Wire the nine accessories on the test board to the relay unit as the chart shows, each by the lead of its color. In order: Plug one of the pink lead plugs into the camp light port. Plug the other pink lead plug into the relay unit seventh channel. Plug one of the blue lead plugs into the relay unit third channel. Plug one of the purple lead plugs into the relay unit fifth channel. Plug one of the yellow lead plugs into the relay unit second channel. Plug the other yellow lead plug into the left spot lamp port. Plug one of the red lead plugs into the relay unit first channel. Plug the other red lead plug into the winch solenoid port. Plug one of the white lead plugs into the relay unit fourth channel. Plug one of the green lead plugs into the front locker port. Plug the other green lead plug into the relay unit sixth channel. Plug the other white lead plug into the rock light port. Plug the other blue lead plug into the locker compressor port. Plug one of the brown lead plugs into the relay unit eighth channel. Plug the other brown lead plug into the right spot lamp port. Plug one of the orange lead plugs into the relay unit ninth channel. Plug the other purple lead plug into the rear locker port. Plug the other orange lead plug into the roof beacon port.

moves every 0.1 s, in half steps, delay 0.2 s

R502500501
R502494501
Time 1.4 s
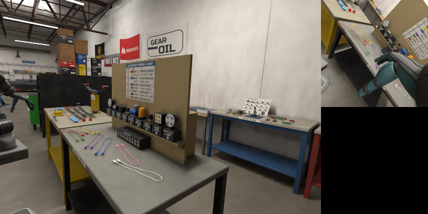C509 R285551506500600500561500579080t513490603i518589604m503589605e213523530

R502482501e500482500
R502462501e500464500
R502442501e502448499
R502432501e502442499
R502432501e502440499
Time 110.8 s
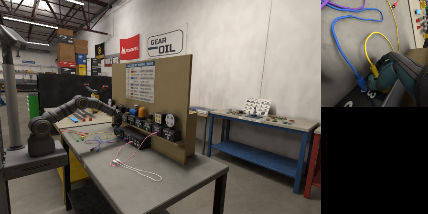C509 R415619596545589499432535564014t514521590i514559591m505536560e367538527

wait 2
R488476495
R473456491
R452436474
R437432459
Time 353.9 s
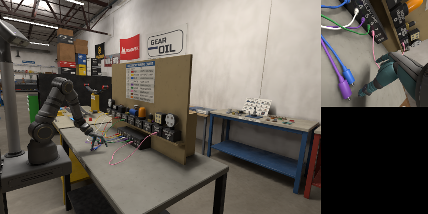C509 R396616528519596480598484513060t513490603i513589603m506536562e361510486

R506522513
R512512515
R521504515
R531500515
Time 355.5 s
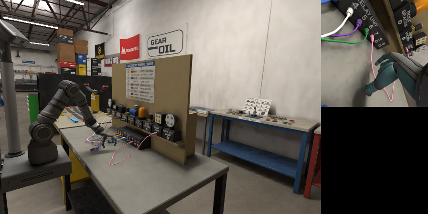C509 R412615535518596479598485516039t513503600i513572597m506536562e369514489

R445492533471464514500t500510497i501490500
R449494532473468514500t501509499i501495500
R459494525476472511500t500504499i500496500
R472496518
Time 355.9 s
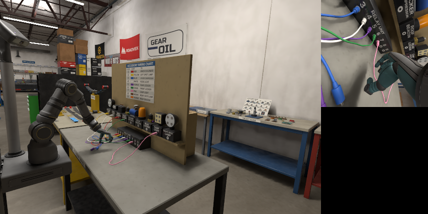C509 R405613538517594469594493532020t513515591i514561592m506536562e366512488

hold
Rt500501500
Rt500499500
Rt501503499i501496498m500500499
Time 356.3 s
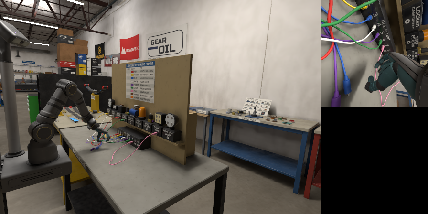C509 R400612541517591463591499541016t513518590i514558592m506536562e366513489

Rt501501500i500500499m500500501
Ri500499500
R499502498504504499500t500494507i498507508m500500501
R498502499508508498500t500484513i498520514
R496504499513516494500t500473512i499529511
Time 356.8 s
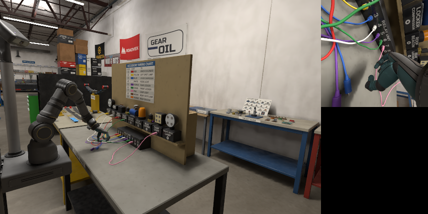C509 R400612541517591463591500542014t514520590i514557591m506536562e366513489

R494504500517520493500t500476507i500522505
R493506498518524491500t499485501
R493506498520524490500i501505499
R491506498520526490500t499497499
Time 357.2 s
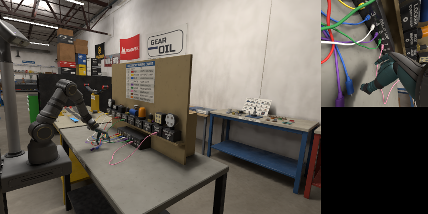C509 R399613541517593467593496536051t514496604i512584604m506536563e365513490

R491506498520524490500i500502500
R491506498519522493500i500501500
R494508500517518493500
R496514499511514495500
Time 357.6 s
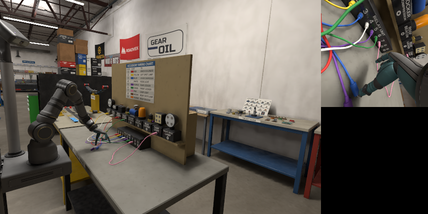C509 R398614541518595474597488523060t513490603i513589604m506536563e365513491

R499522498
R500526500
R502526499
R504520499
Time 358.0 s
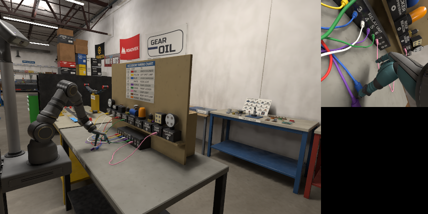C509 R397616541519596479598484514061t513489603i513589604m506536563e365515493

R510514497
R516508498
R522508496
R529504499e516506498
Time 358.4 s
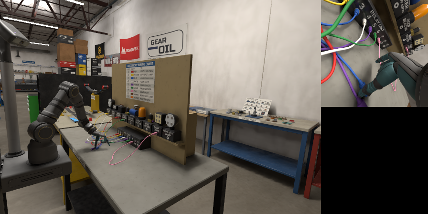C509 R397619541519596480598484513061t513489603i513589604m506536563e366516495

R535502501
R540500504
R543500505
R543500505
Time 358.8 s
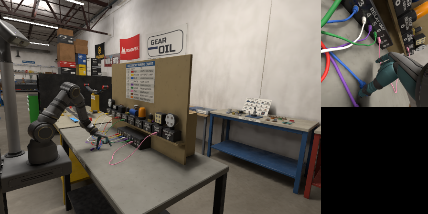C509 R401620541519596479598484513061t513489603i513589604m506536563e368517495

R541498506
R530490504
R515480502t500508502i500497501
R502464499498498501500t500511498i500492501
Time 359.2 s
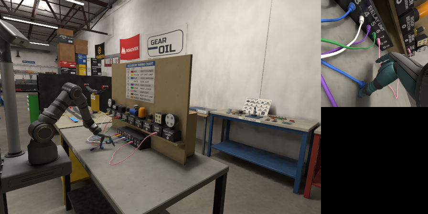C509 R407620542519596479598484513061t513489603i513589604m506536563e370518495

R491454496493494504500t500515493i500488496
R482460494486486508500t500513488i500486489
R475472492478480512500t500511488i500488486
R471486491475476513500t500511493i500490491
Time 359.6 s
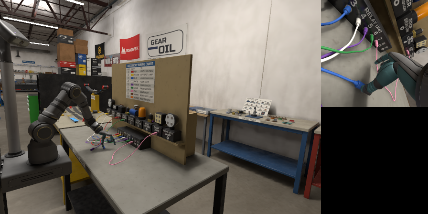C509 R408616542518596479598484514045t513500602i513581605m506536563e369516493

R470494489473476514500t501511496i501490496
R473496491475478513500t501509498i501490499
R479496491478482512500t500504500i500495500
R486498493t500501500i501496500
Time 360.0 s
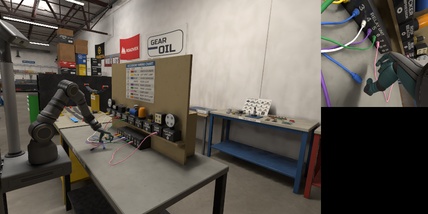C509 R404613541516594470596492526024t513514591i513566592m506536563e367514490

Ri500498500
Rt500501500
Rt500500499i500498499
Rt500506498i501493497m500500498
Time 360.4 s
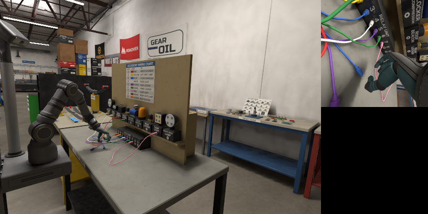C509 R401612539514592462594499534016t514518591i514559592m506536563e367513490

Rt500501500i500499500m500501500
R502502499t500505499i500496499m500500498
R501520502500494500500t500499501i499504502m500500501
R499542504500490500500
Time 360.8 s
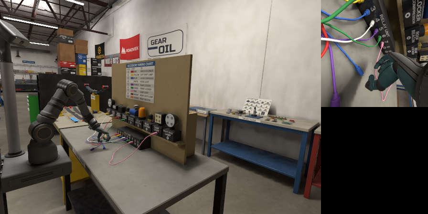C509 R401612539514591462594500534011t514522590i515554590m506536562e367513490

R500554506500488500500
R500556506500490500500
R501550504500492500500
R500544500
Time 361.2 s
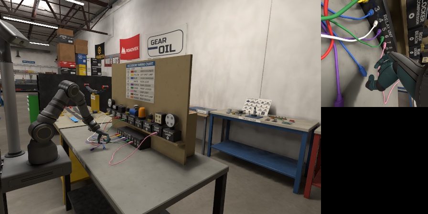C509 R401617540515591462593500537013t514521590i514558592m506536562e368515492

R500530500
hold
R502508499
Rt500503500i500497500
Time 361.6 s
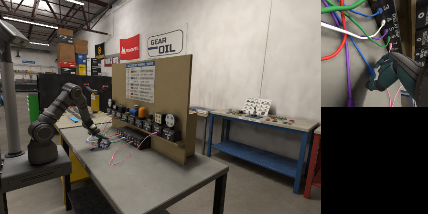C509 R401624540517591463591500540014t514521590i514558592m506536563e370519496

Rt501505500i501495500
Ri501495500
Ri501495500
Ri500495500
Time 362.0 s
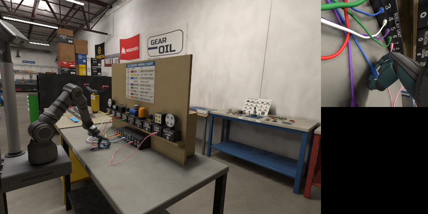C509 R401625540517591463591500540011t514523590i514556592m506536563e370519496

Rt500501500i500495500
Rt500502500i500497500
Rt500501499i501497498m500500499
Rt500506497i501494496m500500497
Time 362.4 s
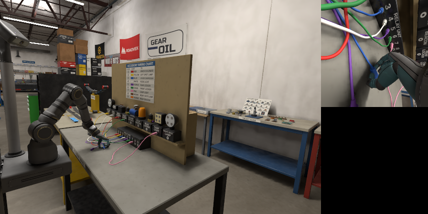C509 R401625540517591463591500540005t515526591i515551592m506536563e370519496

Rt501509495i502490494
Rt501507496i502493496m500500497
Rt501505498i501494498m500500497
Rt500503499i500496499
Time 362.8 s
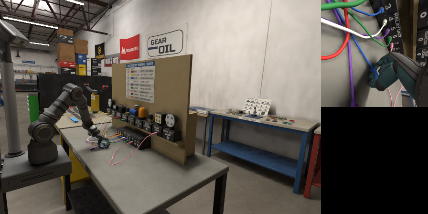C509 R401625540517591463591500540003t515527590i515549591m506536560e370519496

Rm500500497
Rt500504499
Ri501495498m500500497
hold
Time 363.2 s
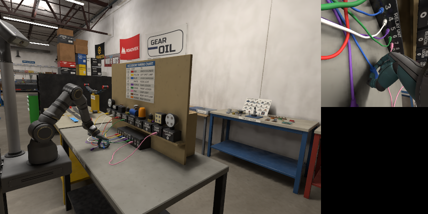C509 R401625540517591463591500540004t515526590i515549592m506536557e370519496

Rt501503499i501496498
Rt500501500i500499500m500500501
Rt500499500i500501500
Rt500499500i500502500
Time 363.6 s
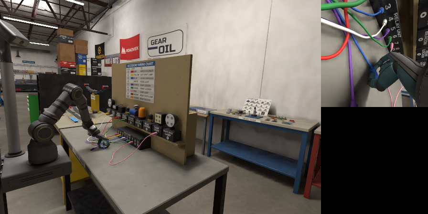C509 R401625540517591463591500540004t515526590i515549592m506537554e370519496

Rt500498500i500502500
Rt500497500i500503500
Rt499495500i499507500m500500501
Rt500497500m500500504
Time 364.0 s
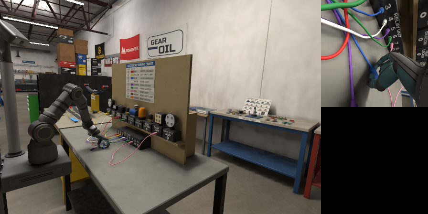C509 R401625540517591463591500540006t515525590i515551592m506537556e370519496

Rt499500500i499506499m500500505
Rt500501500i500501500m500500505
hold
hold
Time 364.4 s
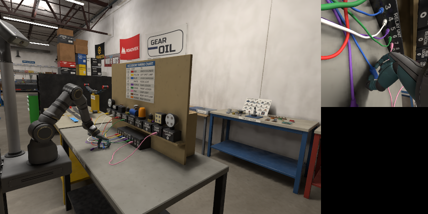C509 R401625540517591463591500540013t514521590i514558592m506536559e370519496

R502502499t500503500i500497500m500500501
Rt500505500i500495500
Ri500495500
Ri501495500
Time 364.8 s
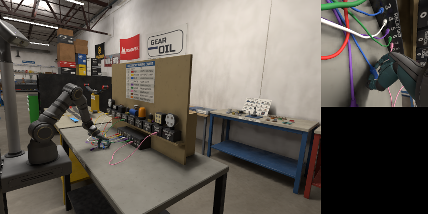C509 R401625540517591463591500540009t514524590i514555592m506536562e370519496

Ri501495500
Rt500501500i500495500
Rt500499499i500499499
Rt501504497i501496497m500500498
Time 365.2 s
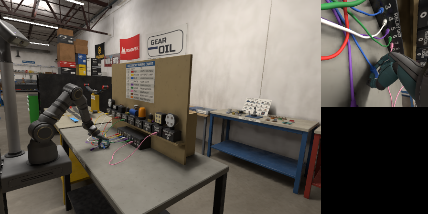C509 R401625541517591463591500540005t514526591i515551592m506536562e370519496

R499502498t501508495i501492495m500500497
Rt501507497i501493497
Rt501504499i501496499m500500497
Rt500503500m500500497
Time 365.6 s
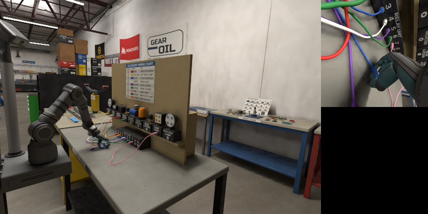C509 R401625540517591463591500540003t515527589i515550590m506536560e370519497

hold
Rt500503499m500500497
Rt501504498
Rt501506498i501494498m500500497
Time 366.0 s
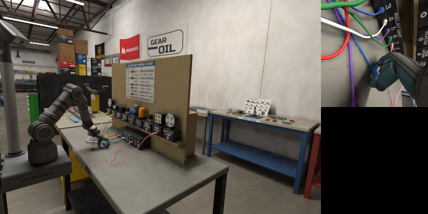C509 R401625540517591463591500540004t514527590i516550591m506536557e370519496

Rt501507497i501493497
R502496499t501509496i501491496m500501498
R505478497498496501500t501510495i501490495
R511456495497492503500t501509496i501492496
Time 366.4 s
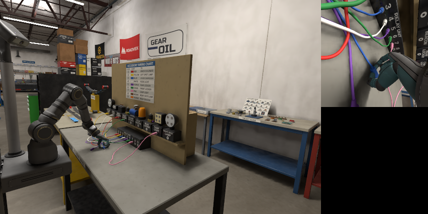C509 R401625540517591463591500540003t515527590i516549591m506536554e370519496

R527436486493478504500t501505499i501495498m500501499
R544426478488462507500t501503499i501496498
R560422469482448509500
R566420470480440511500t500505498
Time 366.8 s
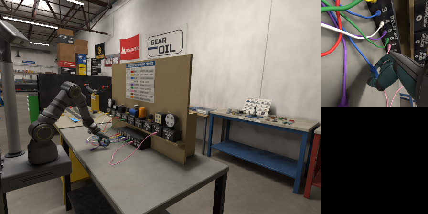C509 R403619540518591462589502546004t515527590i515549591m506538553e369516493

R565420479478434512500t500506497i501494497
R558422491480432511500t500508497
R546424508482430509500i502492496
R537424521483428507500t501510496i502491495
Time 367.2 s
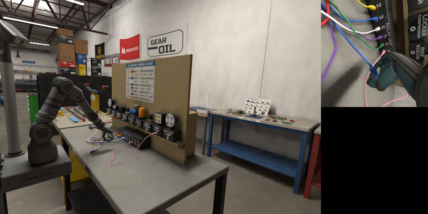C509 R412608536524588459571513569004t515527590i515549591m506538552e365509482

R530424533485428506500t501510495i501490494
R525426539485428506500i501490494
R520430544489428505500t502512495i502488494
R517436547493426506500t501510496i502489495e525502477
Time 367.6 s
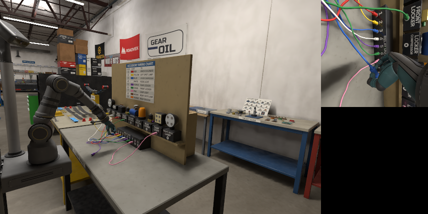C509 R417596539535586462542522588003t515527589i515549591m506538552e362507475

R512446551504428507500t502511496i501488494
R508454554513428509500
R505462557522430511500t502512495
R502468562526432514500
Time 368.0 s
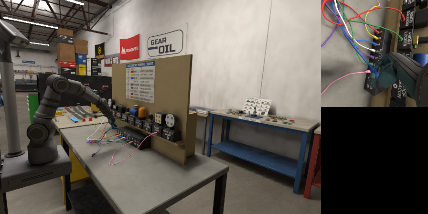C509 R420587546544586474507526596003t515527590i515549592m506538552e364507472

R502472562531434515500
R503476564533434514500
R507484564533436516500
R511494563530438519500
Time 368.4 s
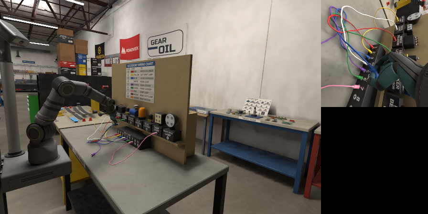C509 R419583556542591500472513595003t515528590i515549592m506538552e374510467

R516504560526446518500
R515514550519456518500
R511514534513472511500
R507510519
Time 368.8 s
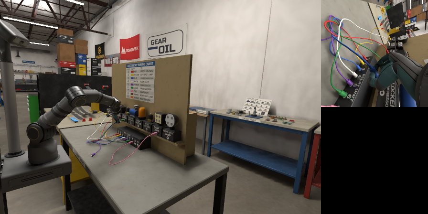C509 R420582567530592525444496583003t515528590i515549592m506538552e392522464

hold
R501500502502498501500t501508497i502491495
R500500500t500504499i501494497
hold
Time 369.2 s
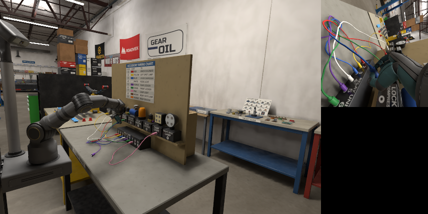C509 R421583570524592531437490577003t515528590i515549592m506538552e399531466

Rt500505498
hold
hold
hold
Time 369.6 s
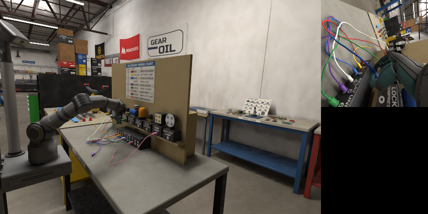C509 R421583570523592532437490577004t515526591i515549592m506538552e399531465

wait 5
R521504501495494503500
R540508502492490508500
R560512509490488511500
R568514515490488511500
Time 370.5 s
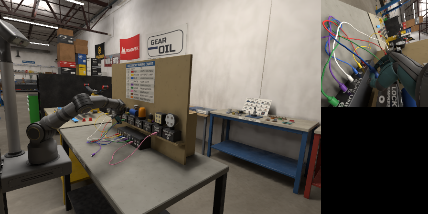C509 R422584570523592531436490576004t515526591i515549592m506538552e399531466

R564512522t500507497i501493496
R554508525495494503500t501509496i502492495
R536504519t501510496i502491495
Rt501511495i502490494
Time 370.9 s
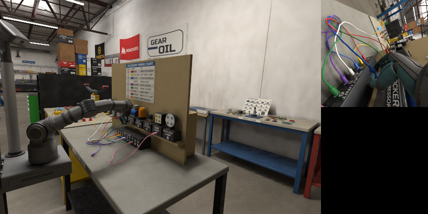C509 R431585573516595528432490573004t515527591i515549592m506538552e403539474

Rt501509496i501491495
Rt501505498i501495497
hold
hold
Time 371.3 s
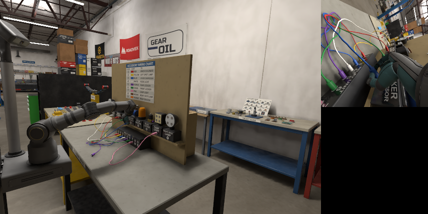C509 R435586575516595527431491572004t515527590i515549591m506538552e403543481

Rt500506498i501494497
hold
hold
hold
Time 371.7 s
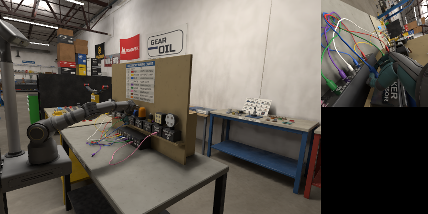C509 R435586575516595527431491572004t515527591i516549592m506538552e403543481

hold
R506500507
R514502513
R516504514
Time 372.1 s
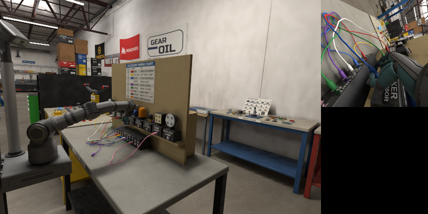C509 R435586575516595527431491572004t515527591i516549592m506538552e403543481

R516502514
R513500511
R513500509
hold
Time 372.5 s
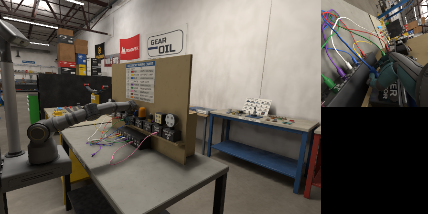C509 R437586577516595527431491572004t515527591i516549592m506538552e403546484

hold
Rt500507497i501493497
Rt500509496i501492496
Rt500510495i501491495
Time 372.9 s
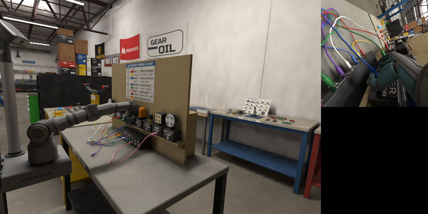C509 R438586578516595527431491572004t515526591i516549591m506538552e402547487

Rt500511495i502490494
R502498501t501514493i503487492m500500501
R505498503t501517491i503484490
R507496504t501518490i503484489
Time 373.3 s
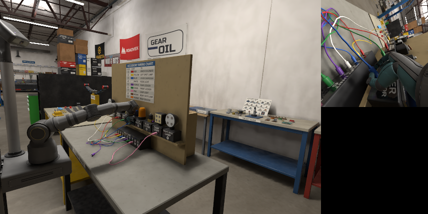C509 R438587578516595527431491572004t516527590i516549591m506538552e402547487

R510496506t501518490
R512496507i503484489
R515496508
R517498508
